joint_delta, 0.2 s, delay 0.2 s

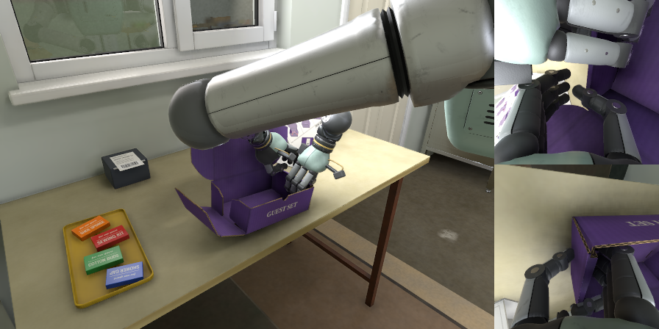R joints 77 37 -114 111 -38 -28 64, 462 -68 35, 26 31 -92, 1 95 32, 4, tips 0 -11 143, 23 13 144, 0 11 144, -23 9 145. L joints 67 21 -90 80 -45 7 42, 529 -96 89, -4 -66 -75, 18 73 -66, 3, tips 0 3 138, 23 -18 147, 0 -18 147, -23 -18 146. Torso joints 767. Base. Camera 35 621 544, 59 -66 -46, -75 -66 -2

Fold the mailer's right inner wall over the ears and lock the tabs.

R497495500492503507497496t500510497i500490496m500492497r500488494 L488494492475506511486549t500550510i500500500m500500500r500500500 T498 B500500500
